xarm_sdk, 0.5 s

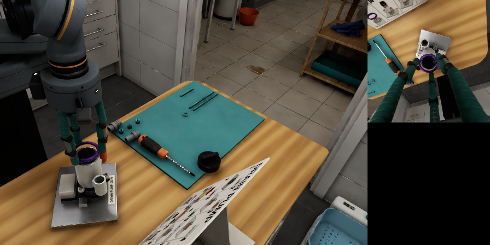R 434 50 172, 1 0 -100, 35 -94 0, 56. Base. Camera 880 -180 672, -47 60 -65, 74 67 8
arm.set_servo_cartesian([434.3, 49.8, 172.1, 179.9, -0.4, 20.5])
arm.set_gripper_position(373)
base.move(0.0, 0.0, 0.0)

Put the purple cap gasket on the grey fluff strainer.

arm.set_servo_cartesian([432.4, 50.6, 163.3, 179.9, -0.4, 20.5])
arm.set_gripper_position(342)
